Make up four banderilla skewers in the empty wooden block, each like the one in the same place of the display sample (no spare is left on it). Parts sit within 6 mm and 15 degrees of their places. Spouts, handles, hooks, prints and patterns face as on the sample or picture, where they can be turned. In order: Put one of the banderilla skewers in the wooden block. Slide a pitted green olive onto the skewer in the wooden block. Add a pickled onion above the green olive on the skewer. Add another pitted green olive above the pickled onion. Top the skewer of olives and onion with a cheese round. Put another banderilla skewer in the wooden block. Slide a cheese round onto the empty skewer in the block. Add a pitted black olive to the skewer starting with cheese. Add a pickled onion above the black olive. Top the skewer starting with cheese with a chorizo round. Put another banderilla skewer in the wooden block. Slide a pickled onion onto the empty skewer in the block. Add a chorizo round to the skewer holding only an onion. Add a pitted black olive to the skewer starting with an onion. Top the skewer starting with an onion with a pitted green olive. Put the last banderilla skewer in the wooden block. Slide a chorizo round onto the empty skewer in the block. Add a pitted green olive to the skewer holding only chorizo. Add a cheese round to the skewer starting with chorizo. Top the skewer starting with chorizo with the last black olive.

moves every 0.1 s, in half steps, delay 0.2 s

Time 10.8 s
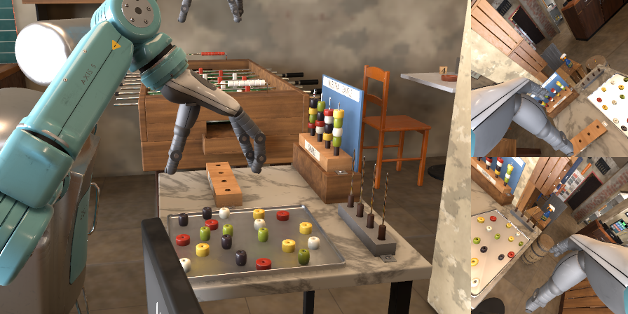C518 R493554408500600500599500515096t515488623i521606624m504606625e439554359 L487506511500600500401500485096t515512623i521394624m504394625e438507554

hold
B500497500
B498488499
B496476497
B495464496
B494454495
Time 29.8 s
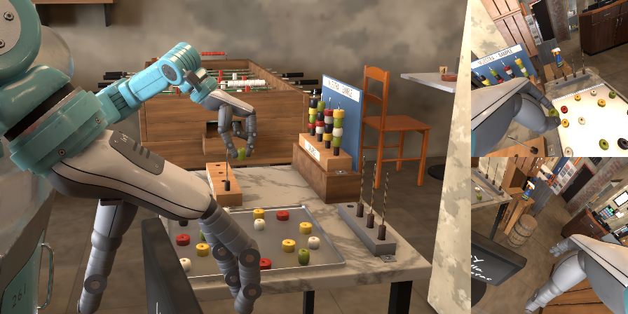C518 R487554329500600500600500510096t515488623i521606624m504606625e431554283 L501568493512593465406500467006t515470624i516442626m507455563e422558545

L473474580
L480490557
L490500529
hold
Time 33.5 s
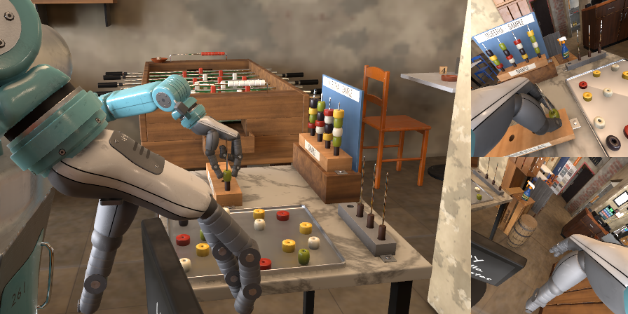C518 R487553329500600500600500510096t515488623i521606624m504606625e431553283 L496590507512593465406500467015t515475624i515436626m507455564e405566549

Re500500502 L514422470i500497500m499501508e551470492
L525444448t500499500m500500506
L533490433
L534532425
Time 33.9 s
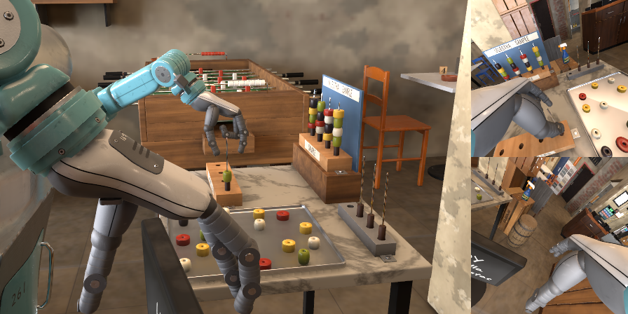C518 R487554329500600500600500510096t515488623i521606624m504606625e431553283 L498574501512593465406500467026t515482624i515425626m506457573e414561547

L535560424
L536568426
L533572429
L530570435
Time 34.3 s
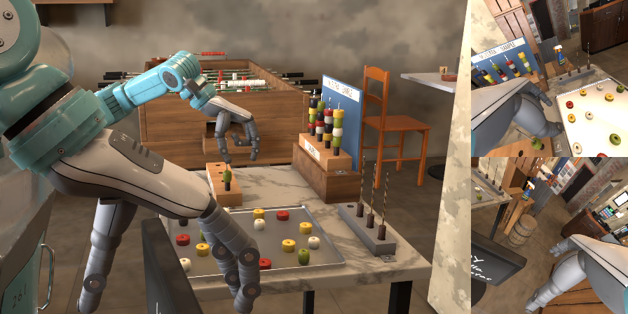C518 R487553329500600500600500510096t515488623i521606624m504606625e431553283 L505583486512593465406500467026t515482624i515425625m507456574e426561544

L524564446
L519554461e532510484
L510534480
L504514493
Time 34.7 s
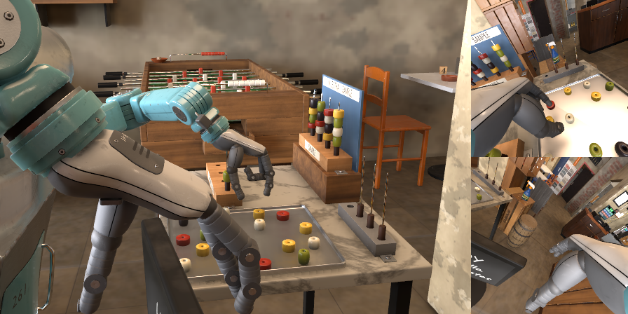C518 R487554329500600500600500510096t515488623i521606624m504606625e431553283 L511597474512593465406500467026t515481624i515425625m507456574e436564540

hold
L500502500
hold
hold
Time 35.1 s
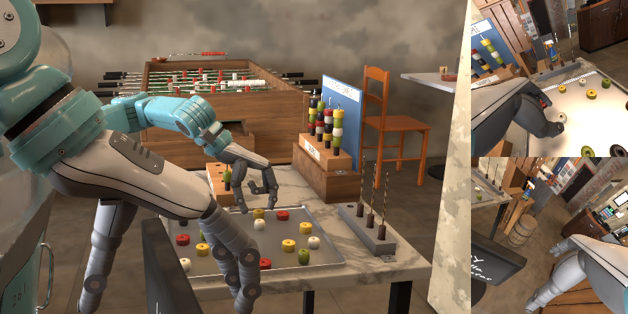C518 R487554329500600500600500510096t515488623i521606624m504606625e431553283 L511599473512593465406500467026t515481624i515425625m507456574e436564539

hold
L502508492t500495500i500505500
L505518487
L505528485t500495500i500505500
L504530489t500496500i500505500
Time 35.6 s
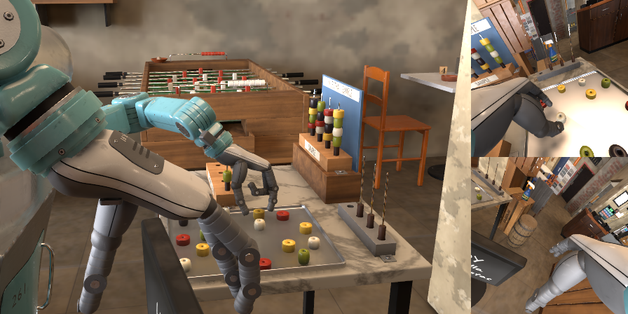C518 R487554329500600500600500510096t515488623i521606624m504606625e431553283 L512601471512593465406500467020t516477624i515429626m507456574e437565539

L501526494t500496500i500505500
L500520498t500496500i500506500
L500510500t499496500i500506500
Lt499495500i500506500
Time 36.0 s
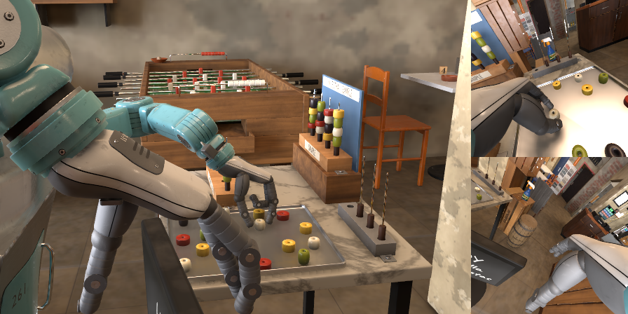C518 R487554329500600500600500510096t515488623i521606624m504606625e431553283 L512606470512593465406500467013t516473625i515434626m507456574e439567538

Lt500495500i501506500
Lt501497499i501505499
Lt501491497i502510496m500500498
Lt501485495i502514494m500500497
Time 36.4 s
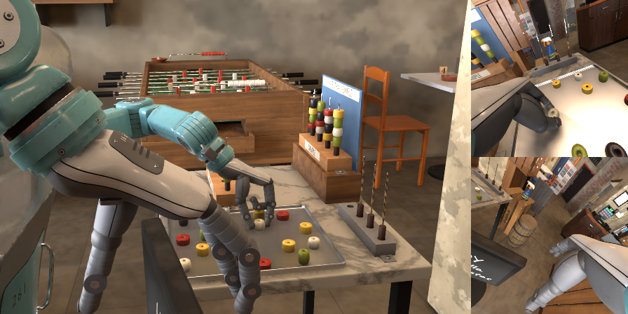C518 R487553329500600500600500510096t515488623i521606624m504606625e431553283 L512606470512593465406500467009t515471625i516438626m507456574e439567538

Lm500500497
Lt501485496i502513496m500500497
Li502513496m500500497
Lm500500497
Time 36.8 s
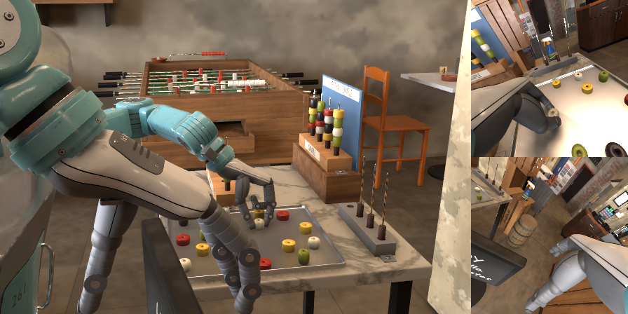C518 R487554329500600500600500510096t515488623i521606624m504606625e431553283 L512606470512593465406500467007t516470624i516440625m507456571e439567538

Li502514495m500500497
L500490502
L499470504m500500497
L495448513
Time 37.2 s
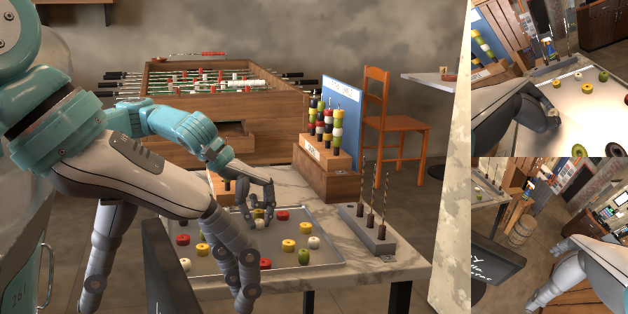C518 R487554329500600500600500510096t515488623i521606624m504606625e431553283 L512605470512593465406500467006t516469624i516440625m507456567e439567538

L487432530m500500497
L480422545e461470518
L477418552
L473418558m500499499
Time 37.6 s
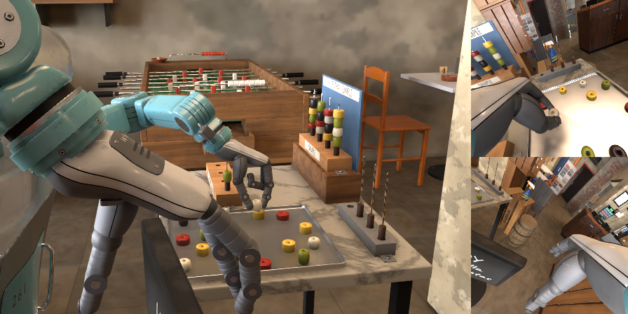C518 R487554329500600500600500510096t515488623i521606624m504606625e431553283 L509590477513593465406500467006t516469624i516440625m507456564e434562541

L473422562
L470426565
L471430569
L468436573
